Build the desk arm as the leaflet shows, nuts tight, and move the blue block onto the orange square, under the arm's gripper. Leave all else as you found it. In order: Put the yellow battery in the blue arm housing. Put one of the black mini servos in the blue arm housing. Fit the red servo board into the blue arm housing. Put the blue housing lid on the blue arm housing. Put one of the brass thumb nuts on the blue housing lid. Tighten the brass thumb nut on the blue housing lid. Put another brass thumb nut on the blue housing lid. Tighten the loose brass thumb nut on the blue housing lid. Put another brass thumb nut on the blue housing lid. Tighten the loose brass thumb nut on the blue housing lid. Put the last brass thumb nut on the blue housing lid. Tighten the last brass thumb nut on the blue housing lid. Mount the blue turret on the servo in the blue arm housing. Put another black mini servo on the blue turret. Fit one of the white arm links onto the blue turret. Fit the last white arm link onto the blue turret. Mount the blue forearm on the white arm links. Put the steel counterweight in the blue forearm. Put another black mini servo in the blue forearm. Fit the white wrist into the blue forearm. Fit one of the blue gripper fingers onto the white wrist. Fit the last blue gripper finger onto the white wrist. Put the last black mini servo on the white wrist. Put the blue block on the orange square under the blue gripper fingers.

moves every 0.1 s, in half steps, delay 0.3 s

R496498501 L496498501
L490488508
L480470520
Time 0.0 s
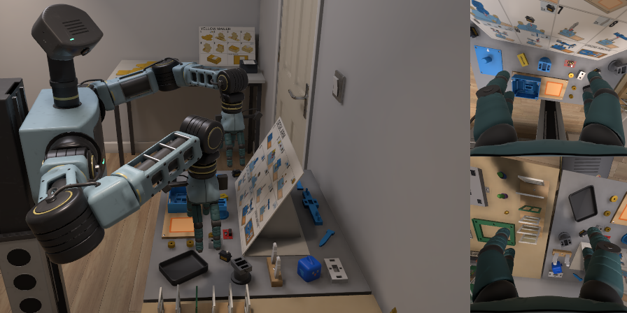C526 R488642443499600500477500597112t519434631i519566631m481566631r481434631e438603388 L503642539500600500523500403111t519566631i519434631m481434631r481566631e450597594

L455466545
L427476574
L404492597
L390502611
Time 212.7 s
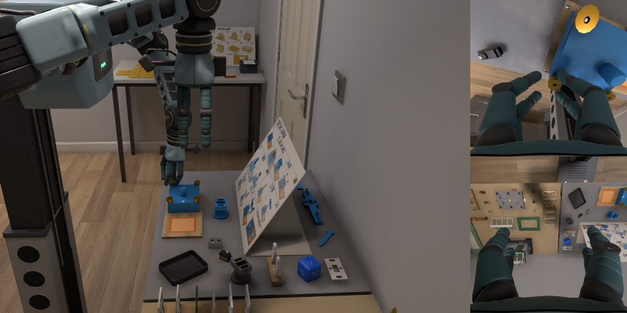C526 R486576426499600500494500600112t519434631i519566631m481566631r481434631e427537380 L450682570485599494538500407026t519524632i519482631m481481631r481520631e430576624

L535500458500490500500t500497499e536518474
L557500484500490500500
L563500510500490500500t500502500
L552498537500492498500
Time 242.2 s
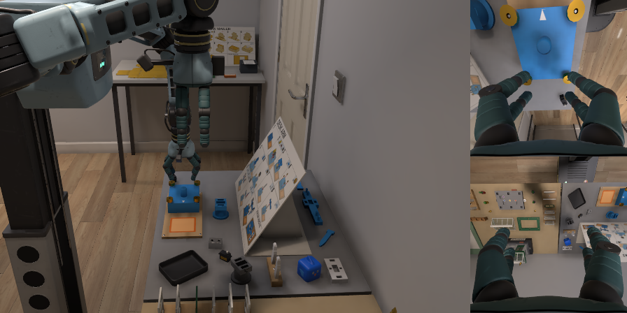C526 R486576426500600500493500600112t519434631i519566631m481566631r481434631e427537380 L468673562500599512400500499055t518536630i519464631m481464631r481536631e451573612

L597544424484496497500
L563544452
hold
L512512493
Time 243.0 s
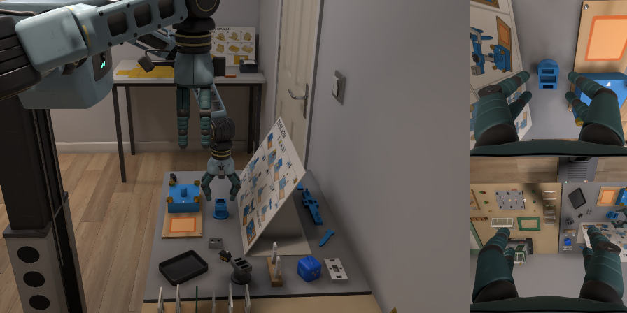C526 R486576426499600500493500600112t519434631i519566631m481566631r481434631e427537380 L495679541500600500400500496056t518536630i519464631m481464631r481536631e462580594

L498518502t500495500i500505500m500505500r500495500
L498534502
L498544502m500505500r500495500
L498540500t500496500i500505500m500505500r500495500
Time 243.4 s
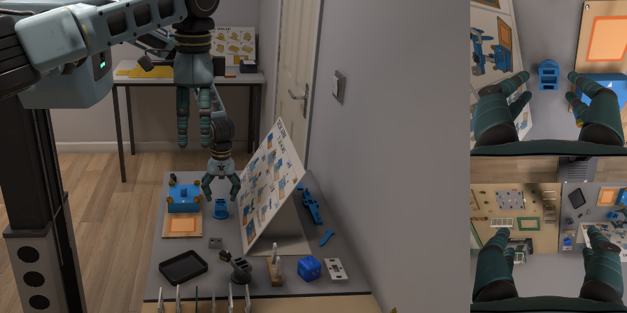C526 R486576426499600500493500600112t519434631i519566631m481566631r481434631e427537380 L495680541500600500400500496054t518535630i519464631m481464631r481536631e462580594

L498528502t500496501i500505500m500505500r500495500
Lt500496501m500505500r500495500
Lt500496500i500504500m500505500r500495500
Lt500495500i500504500m500505500r500495500
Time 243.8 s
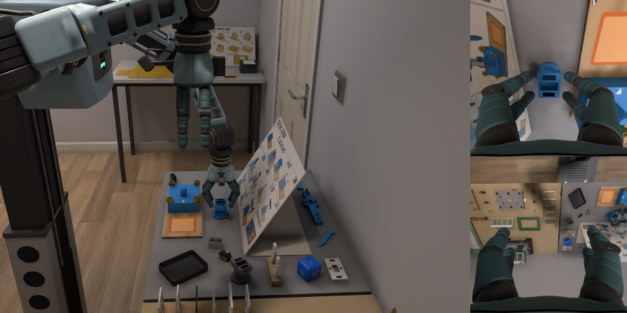C526 R486576426499600500493500600112t519434631i519566631m481566631r481434631e427537380 L495686541500600500400500496044t518530630i519469631m481470631r481530631e461583591

Lt500495500i500504500m500505500r500495500
Lt500495500i500504500m500505500r500495500
Lt500497499i500505499m500506499r500495499
Lt500489496i500517495m500518494r500483494
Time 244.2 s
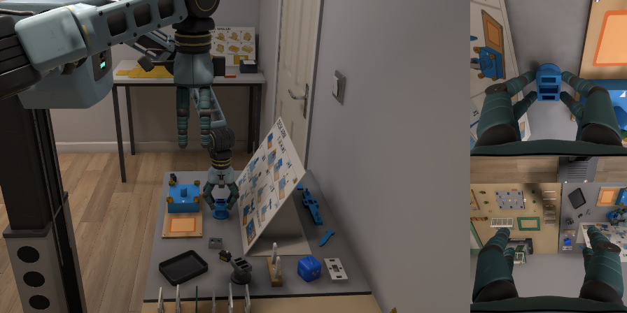C526 R486576426499600500493500600112t519434631i519566631m481566631r481434631e427537380 L495687541500600500400500496033t518524631i519474631m481475631r481525631e461584590

Lt500482493i500529489m500529488r500472488
Lt500479492i500532486m500533485r500468486
Lt500480492r500470486
hold
hold
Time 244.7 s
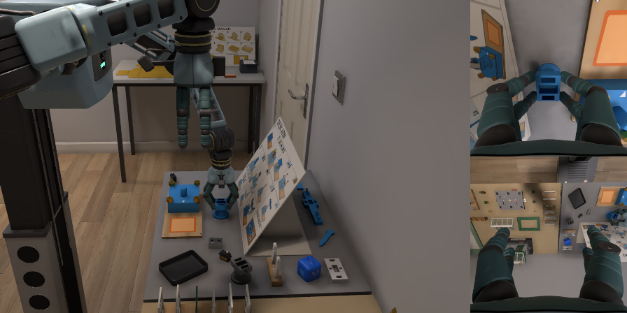C526 R486576426499600500493500600112t519434631i519566631m481566631r481434631e427537380 L495687541500600500400500496029t518522630i519476631m481477631r481522630e461584590

L498470502500490500500t500481493
L496440502500476500500
L486416505500446500500
L471410510500420500500
L451418517500400500500
L434430524500392500500
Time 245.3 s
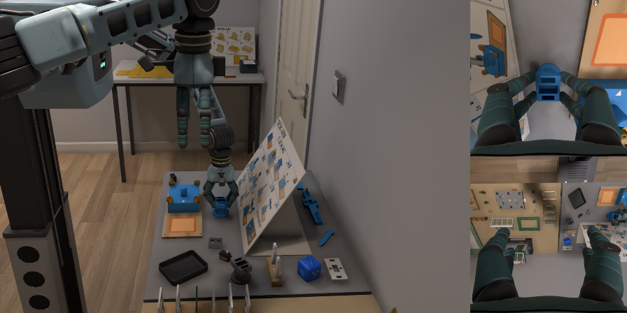C526 R486576426499600500493500600112t519434631i519566631m481566631r481434631e427537380 L495684541500600500400500492029t518522630i519476631m481477631r481522630e461582592

L420446527500388500500
L410460530500388500500e452492561
L406470532500386500500
L402480534500386502500
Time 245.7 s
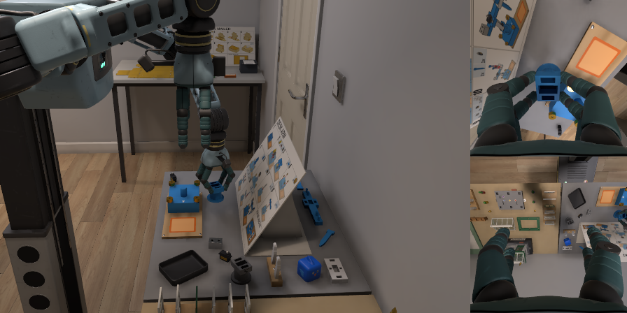C526 R486576426499600500493500600112t519434631i519566631m481566631r481434631e427538380 L488670544501600500418501442029t518522630i519476631m481477631r481522630e456577605

L404494532500388502500
L412506530500394502500
L436510522502422502500
hold
